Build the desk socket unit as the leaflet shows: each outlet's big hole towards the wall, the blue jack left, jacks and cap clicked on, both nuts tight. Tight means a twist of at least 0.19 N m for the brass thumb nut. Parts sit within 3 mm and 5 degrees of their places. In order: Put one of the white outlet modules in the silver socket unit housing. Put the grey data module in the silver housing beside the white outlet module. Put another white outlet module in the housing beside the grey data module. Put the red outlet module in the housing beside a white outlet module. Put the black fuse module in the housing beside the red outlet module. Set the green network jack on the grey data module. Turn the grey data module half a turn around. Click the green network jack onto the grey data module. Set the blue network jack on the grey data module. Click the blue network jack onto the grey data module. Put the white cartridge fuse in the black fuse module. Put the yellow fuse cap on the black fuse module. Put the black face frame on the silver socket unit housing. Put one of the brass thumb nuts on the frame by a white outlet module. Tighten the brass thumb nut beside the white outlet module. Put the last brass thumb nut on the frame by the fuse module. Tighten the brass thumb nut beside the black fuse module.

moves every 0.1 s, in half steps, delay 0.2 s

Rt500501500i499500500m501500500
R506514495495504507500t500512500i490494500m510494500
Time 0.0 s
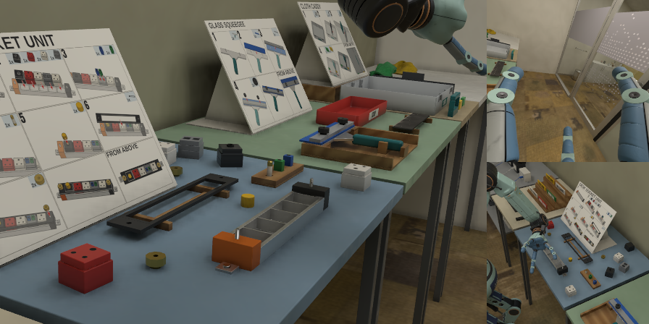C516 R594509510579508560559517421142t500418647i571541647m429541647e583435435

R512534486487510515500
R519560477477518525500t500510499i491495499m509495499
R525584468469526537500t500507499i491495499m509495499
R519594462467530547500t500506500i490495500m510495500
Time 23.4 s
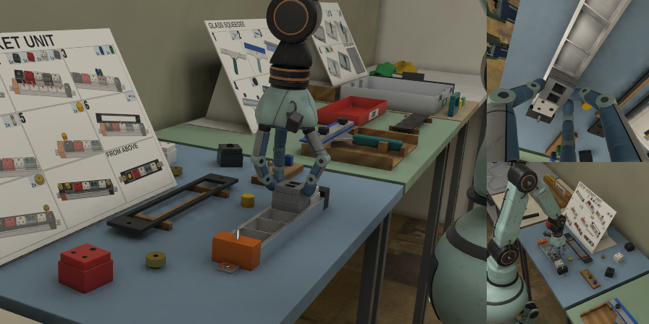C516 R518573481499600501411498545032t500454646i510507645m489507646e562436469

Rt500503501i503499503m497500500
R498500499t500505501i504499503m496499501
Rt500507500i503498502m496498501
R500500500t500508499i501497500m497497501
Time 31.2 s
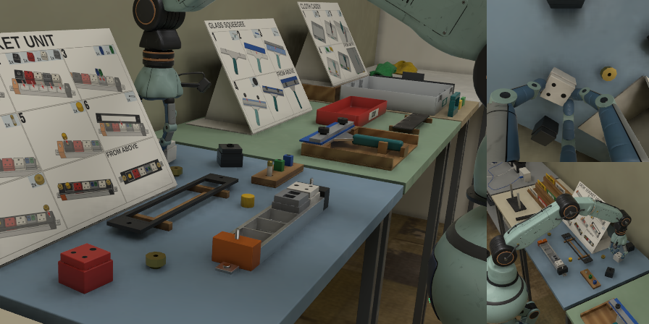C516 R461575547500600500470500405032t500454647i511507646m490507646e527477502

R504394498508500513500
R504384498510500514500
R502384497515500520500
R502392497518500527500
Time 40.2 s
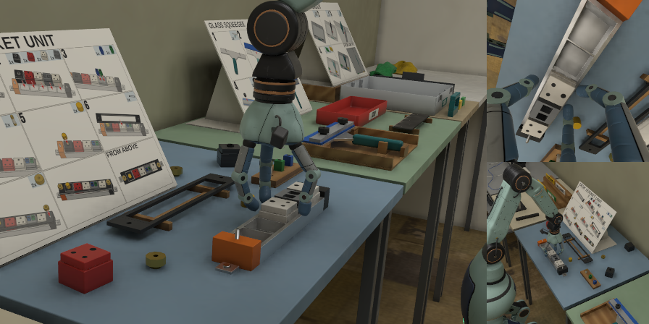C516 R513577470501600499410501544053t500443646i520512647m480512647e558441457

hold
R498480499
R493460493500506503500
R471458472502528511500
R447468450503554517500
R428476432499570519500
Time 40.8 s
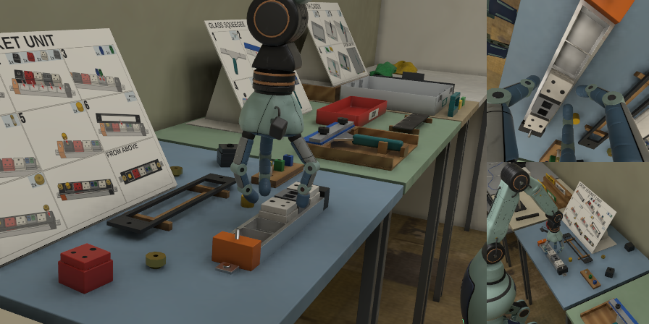C516 R512573470500600499411500545052t500444646i520512647m480512647e561439456

R416482421495580518500
R410488416490586515500
R408494415485588511500
R408500418482588504500
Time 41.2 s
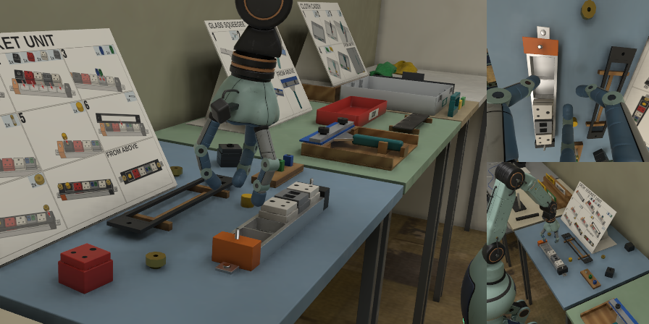C516 R497567456487599503444491582052t500444646i520512647m480512647e562438450

R408504418484586498500
R408506418488586489500
R413508422490582483500
R432514440494564484500
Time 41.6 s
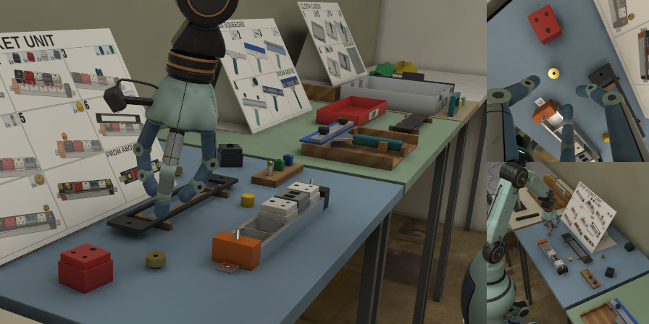C516 R477566437486599501508500600052t500444646i520512647m480512647e549445444

R454518460496542488500
R478512479497522493500
hold
hold
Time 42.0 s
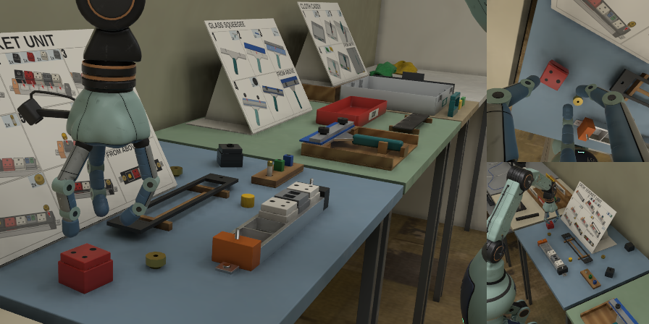C516 R462569423499600501555500584052t500444646i520512647m480512647e534458438

hold
R500520497499498502500
R497540493
R498544496500498500500
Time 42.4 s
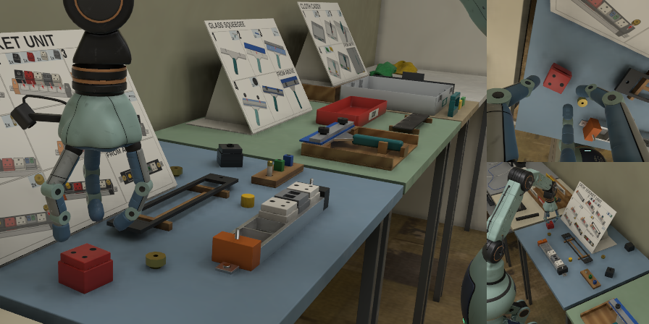C516 R461570422500600500557500582052t500444646i520512647m480512647e532460437

R498534499
R500520500
hold
hold
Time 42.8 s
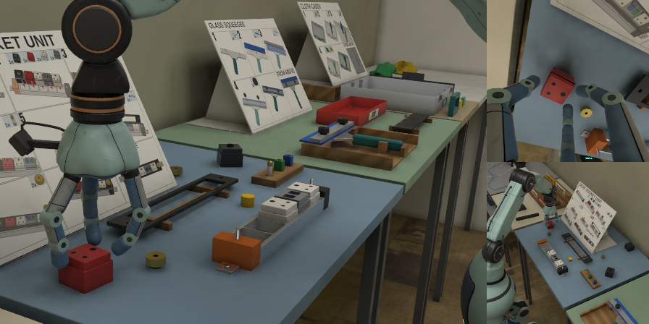C516 R461578422500600500556500583052t500444646i520512647m480512647e530463436

hold
hold
Rt500511500i492495500m508495500
hold
hold
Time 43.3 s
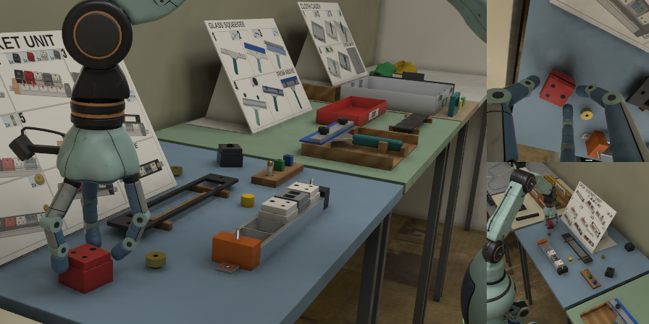C516 R461579422500600500556500583048t500447647i518511647m481511647e529463436

hold
Rt500504500i497498499m504498499
Rt500506500i496497499m505497498
Rt500508500i495497499m505496498
Rt500509499i495496498m504496497
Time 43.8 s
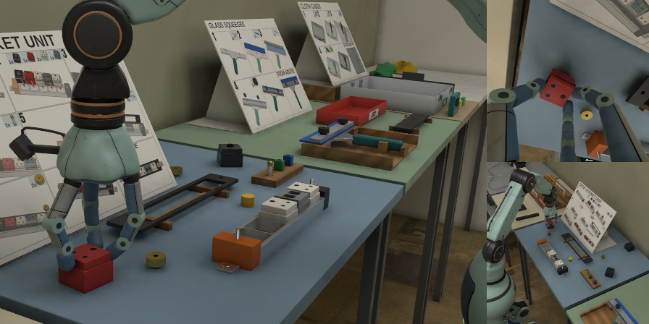C516 R461579422500600500556500583034t500453647i512508647m488508647e529463436

Rt500510498i496495497m503495497
Ri498494497m502494497
hold
hold
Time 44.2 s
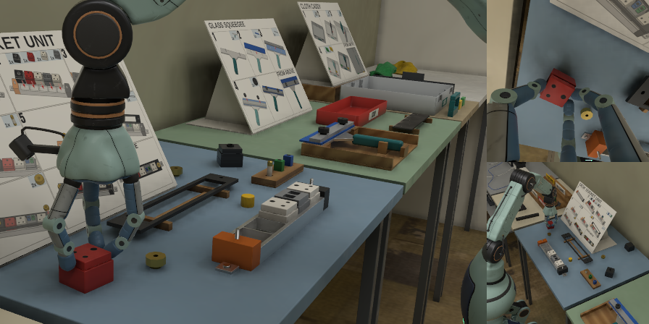C516 R461579422500600500556500583032t500455647i510508647m489508646e529463436

R505482503499496504500
R511464508500488510500
R533448523503470524500
R556442539506448536500
R572446554512430538500
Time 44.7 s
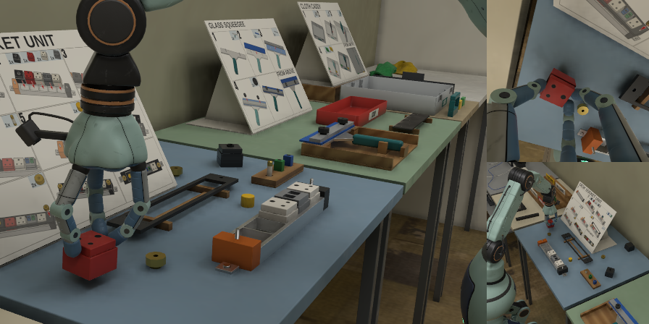C516 R464572424490600500546504589032t500455647i511508647m489508646e537455438

R579456561520422531500
R584472564527416517500
R586488566532416503500
R581498565531418490500
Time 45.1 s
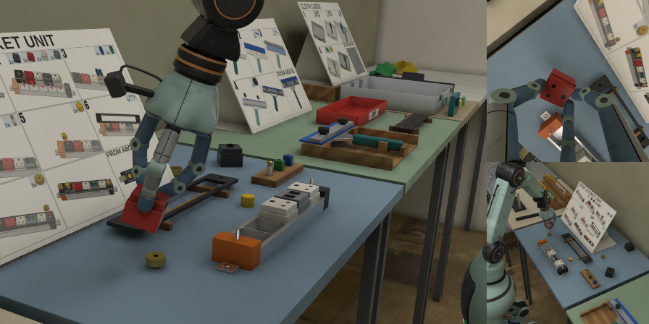C516 R478562435468595500497499600032t500455647i511508647m489508646e555441444

R577502564528422481500
R571504562519424469500
R566506556512428459500
R552514544505440462500
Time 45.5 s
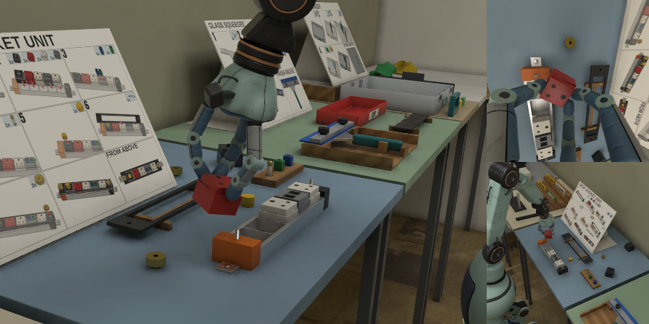C516 R498562452477597502433483572032t500455647i511508647m489508646e569435449

R536522533502456470500
R521518519499476480500
hold
hold
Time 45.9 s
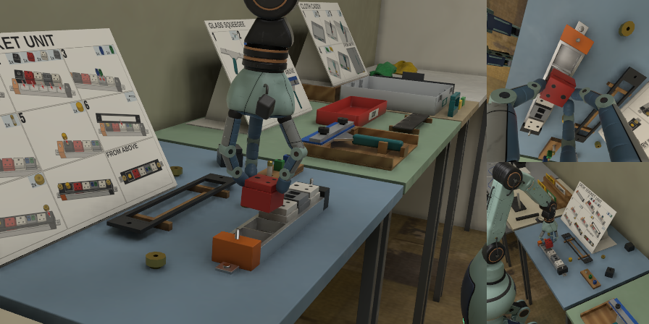C516 R507565459497600500411498545032t500455647i511508647m489508646e566436451

R500500500501500498500
R500500500
hold
R500508500
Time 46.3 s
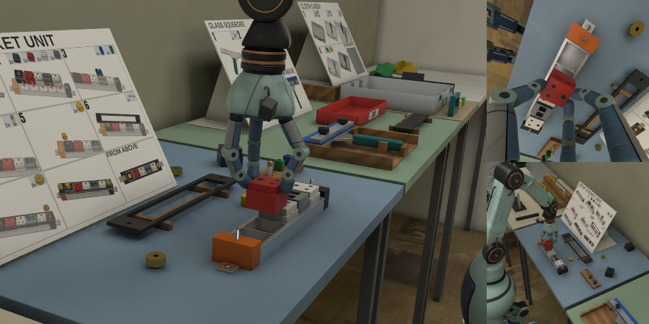C516 R507566459500600500410500543032t500455647i511508647m489508646e564437452

R500520500502500501500
R498526499
R500524497
R501516498
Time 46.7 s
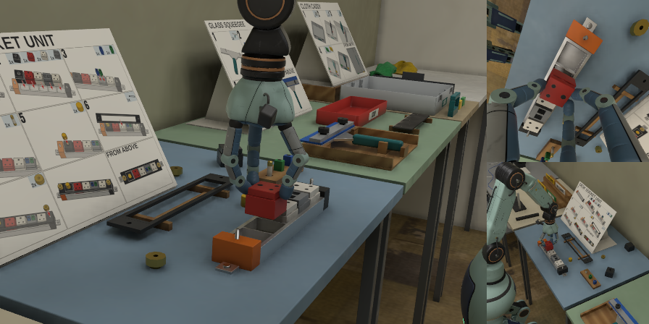C516 R507569459500600500410499543032t500455647i511508647m489508646e563438452

hold
hold
hold
R499500502
R499502502
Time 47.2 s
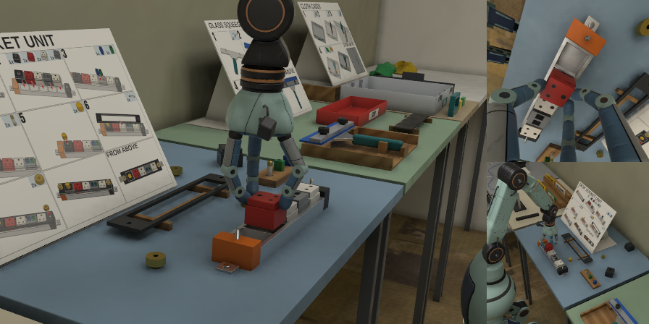C516 R507571459499600501410499543032t500455647i511508647m489508646e560439452

R499504502
R500506500
hold
R500504500
R500504500
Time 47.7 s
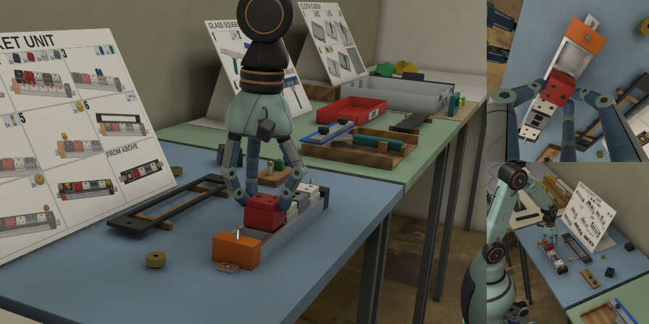C516 R507572459499600501410499543032t500455647i511508647m489508646e559440452

R500504500
R500506500
R500508500
R500510500
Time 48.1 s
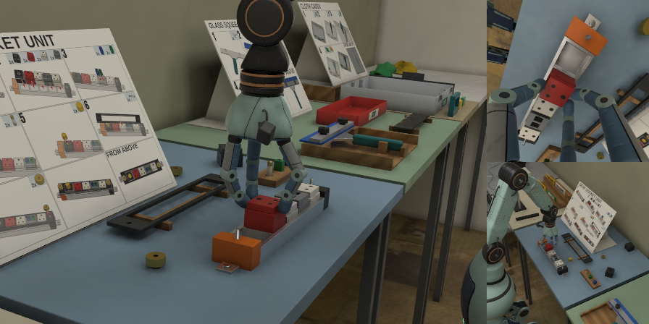C516 R507573459499600501410499543032t500454647i510508646m489508646e559440453

R500510500
R500510500
R500508500
R499508502
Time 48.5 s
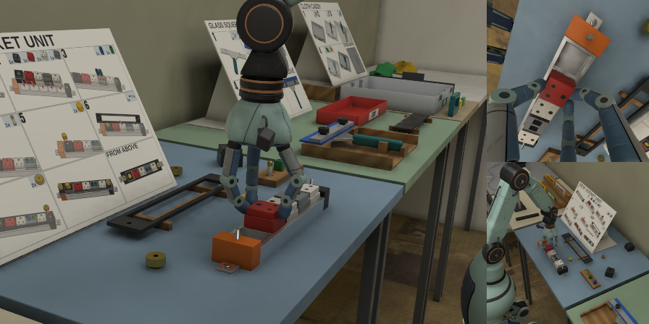C516 R507575459499600501410499543032t500454647i510508646m489508646e557441453

R499508502
R500506500
hold
R500500500t500502500i502499500m498499501
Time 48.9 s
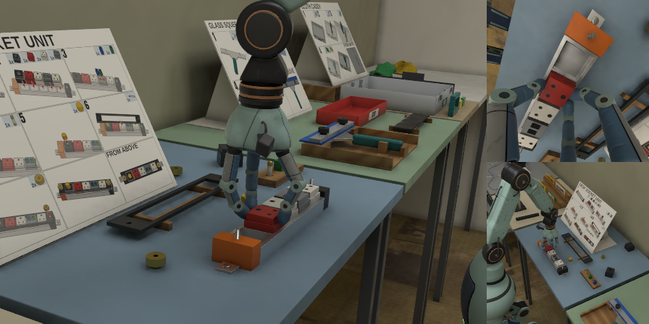C516 R507577459499600500410499543032t500454647i511507646m489507646e556442453

Ri504498501m497498502
Rt500503500i504497501m496498502
Rt500505500i504497501m496497502
Rt500507500i503496501m497496501
Rt500508499i502496500m498496499
Rt500492500i511503500m491502500
Rt500483499i509502499m490503500
Rt500476497i509503498m490504499
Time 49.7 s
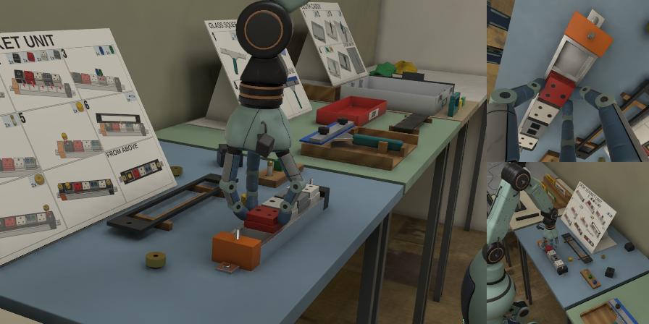C516 R507577459499600501410499543037t500452647i515507647m486507647e556442453

Rt500491499i503504499m497503500
Rt500504500i499502500m501502500
Rt500510501m503501500
Ri498500501
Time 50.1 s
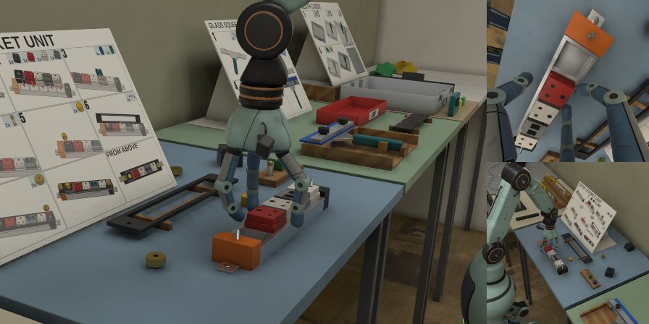C516 R507577459499600501410499543059t500437646i522511646m478511647e556442453

hold
Ri499500500
hold
Rt500501500
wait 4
R501500498
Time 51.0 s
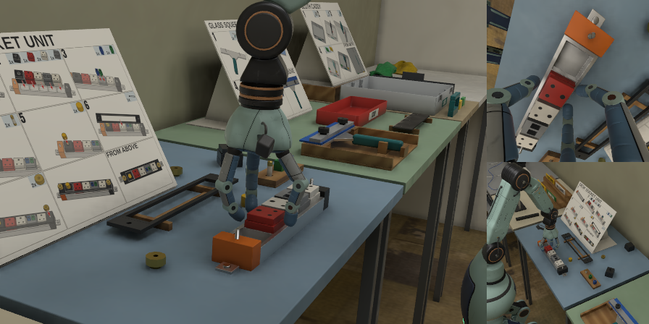C516 R507577459499600501410499543052t500444646i520511647m480511647e556442453

hold
hold
R500480503
R500460510500498503500
R495456538505492513500
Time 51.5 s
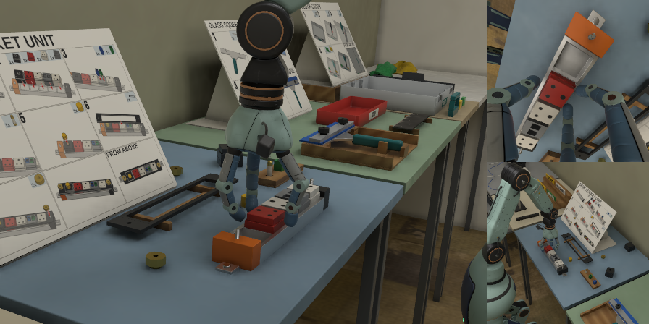C516 R507575459499600501410499543052t500444646i520511647m480511647e557441453

R491462572511486523500
R488468597516480526500
R486472610519478525500
R484476619519476521500
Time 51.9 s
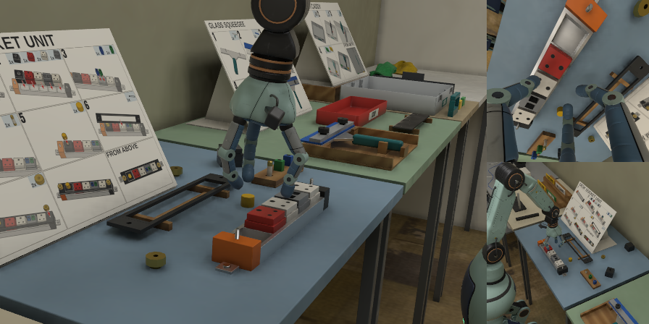C516 R506568470487599505408486536052t500444646i520511647m480511647e565437453

R483484621518476513500
R482492622518478505500
R481498624517478500500
R481502624516478494500
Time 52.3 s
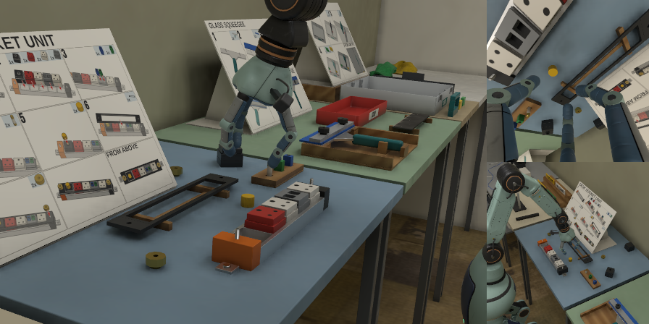C516 R501563497472595514406470516052t500444646i520511647m480511647e568437458

R481504624511478491500
R480508625506478485500
R480512625498476479500
R478516624488476472500
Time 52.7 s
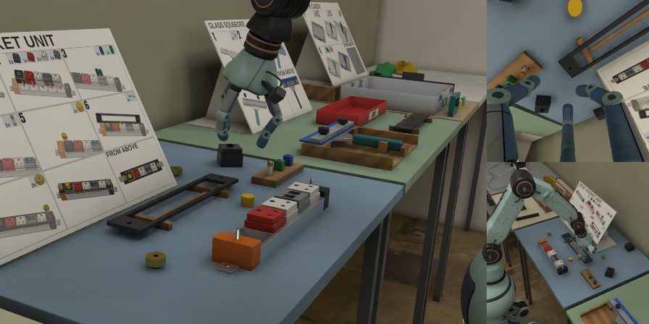C516 R497563524474595517403474497052t500444646i520511647m480511647e562443469

R479520620481478467500
R484524592482484473500
R490526559487490481500
R495516528494494491500
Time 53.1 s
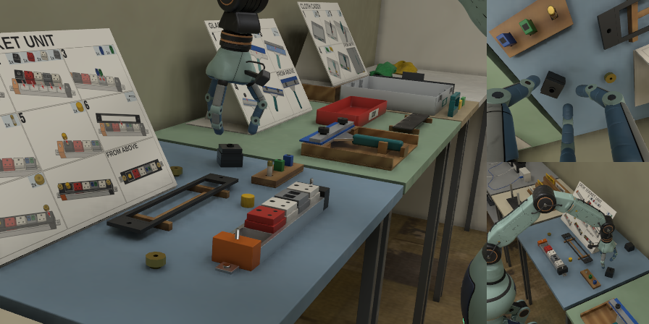C516 R493567550493600504402494481052t500444646i520511647m480511647e550461488

R499506509500498497500
hold
hold
R497518500
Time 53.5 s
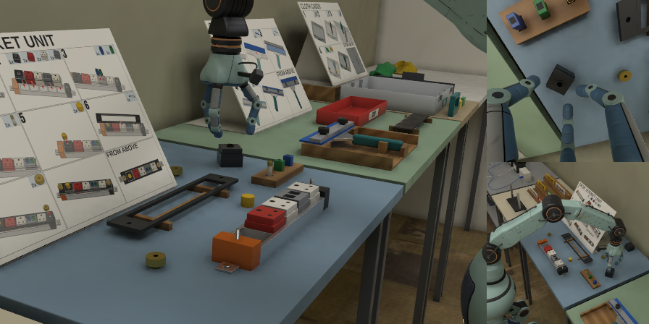C516 R492570555500600499403500478052t500444646i520511647m480511647e546473496

R494538501
R494542501
R497534500502500501500
R500520500
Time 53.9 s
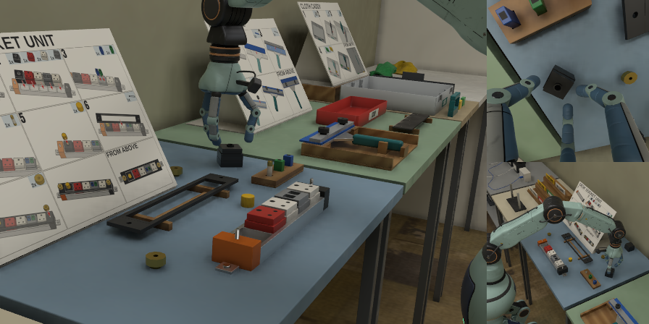C516 R491576555500600499403500478052t500444646i520511647m480511647e544476497

hold
hold
hold
Rt500511500i492495500m508495499
hold
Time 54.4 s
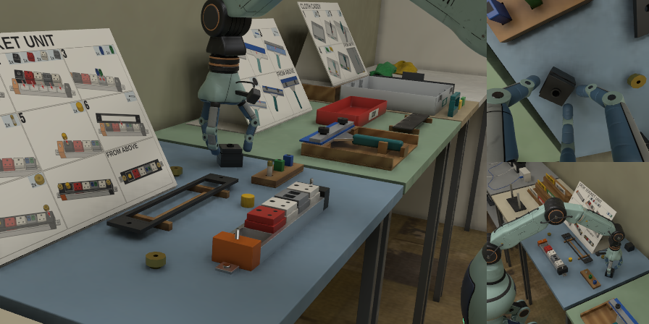C516 R491579555500600500403500478052t500444646i520511647m480511647e544477498

hold
Rt500503500
Rt500504500i496498499m504498500
Rt500506500i495497498m505497499
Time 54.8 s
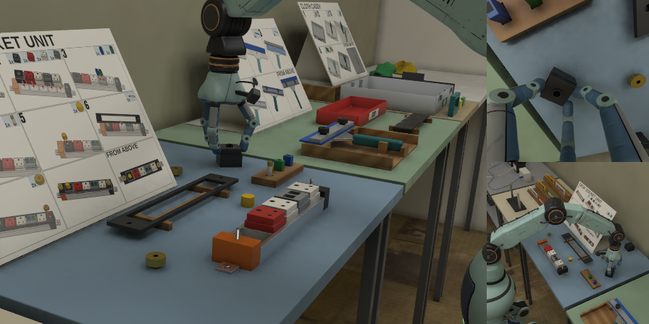C516 R491579555499600500403500478035t500453647i513508647m487508647e544477498

Rt500508500i494497498m505496499
Rt500509500i495496498
Rt500510499m503495498
Rt500510498i499495498m502494497
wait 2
R502484494502502501500
R502468484504504505500
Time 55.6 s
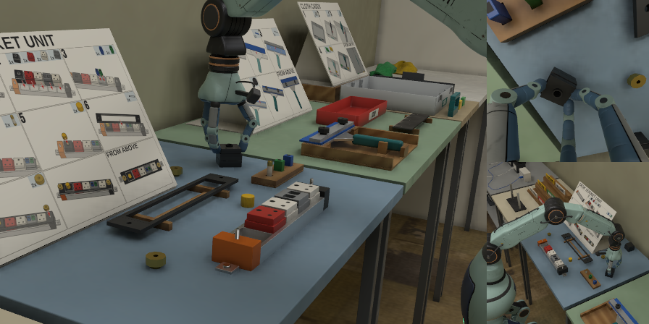C516 R491579555500600500403500478031t500455647i510508646m489508647e544477498

R504460453511508513500
R508458423515512520500
R512454400518516527500
R514456390516520529500
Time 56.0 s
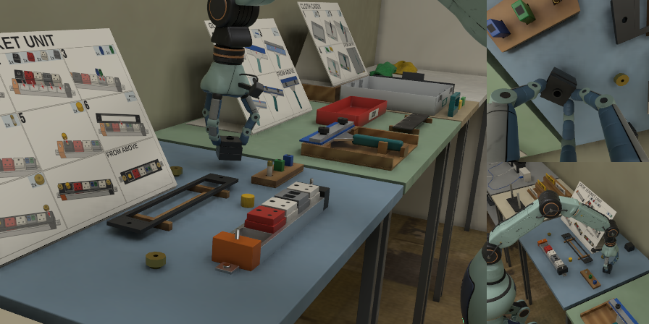C516 R492571546490599508402492483031t500455647i510508646m489508647e549462488

R513464384510520524500
R513476384502518518500
R512484383495520514500
R512490383490520510500
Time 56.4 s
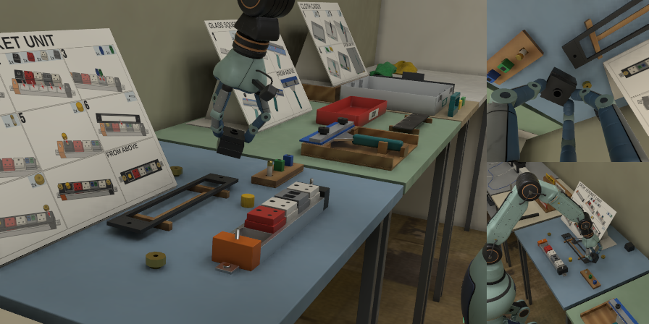C516 R494563521474595519404474497031t500455647i510508646m489508647e560444469

R511496380488518506500
R510500382486518502500
R508502381484520498500
R509502384482520495500
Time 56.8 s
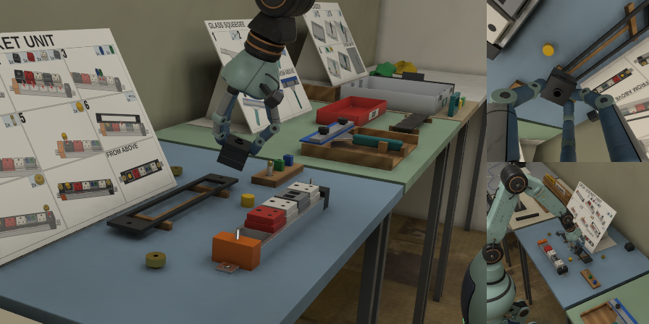C516 R497561498470594517406468511031t500455647i510508646m489508647e566438460

R509504384482520487500
R509504384481520482500
R507506383481520475500
R506508391485520470500
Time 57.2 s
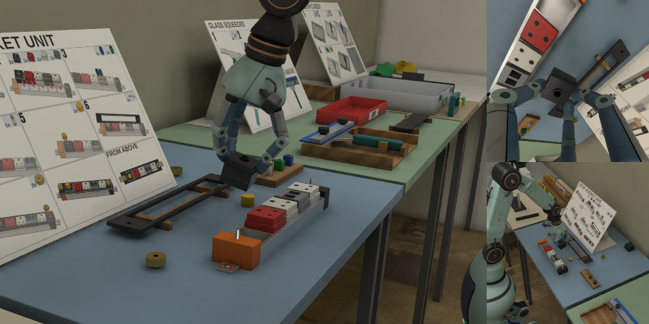C516 R499562472478597510407476529031t500455647i510508646m489508647e569435453

R502514413487516474500
R500520444491510481500
R501514474495504489500
R500506493
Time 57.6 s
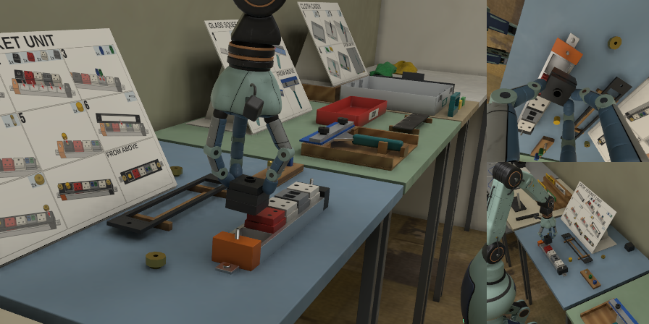C516 R501564451497600502410496543031t500455647i510508646m489508647e564437449

hold
R500500500497500500500
hold
hold
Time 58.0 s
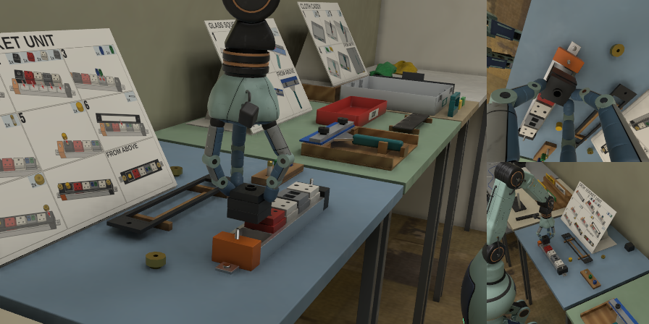C516 R502565449500600501410499544031t500455647i510508646m489508647e561438449

R503512502
R506524502499500502500
R506528499
R503522500
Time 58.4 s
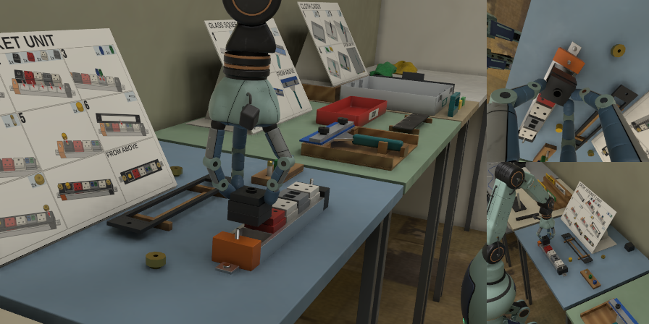C516 R502567449499600500410499544031t500455647i510508646m489508647e560439449

R500512500
R500504500
hold
hold
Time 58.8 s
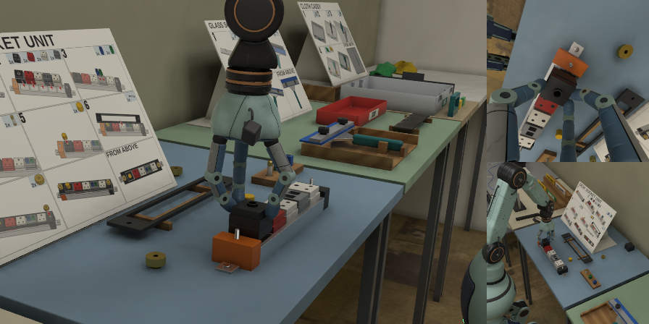C516 R503571449499600500410499544031t500455647i510508646m489508647e558440449

R500500500502500501500
R500502500500502503500
R501504498500502503500
R500506500
R500506500
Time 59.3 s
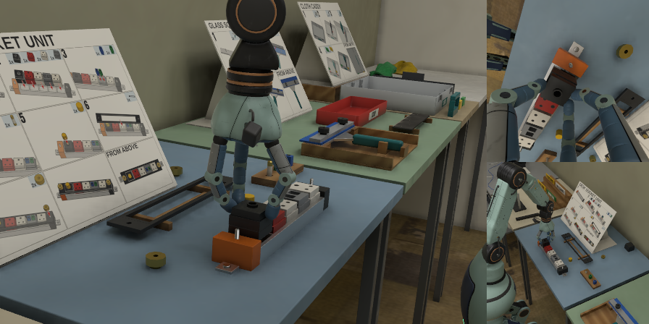C516 R503571449498600500410498544031t500455647i510508646m489508647e558440449

R500504500
R500504500
R500504500
R500506500
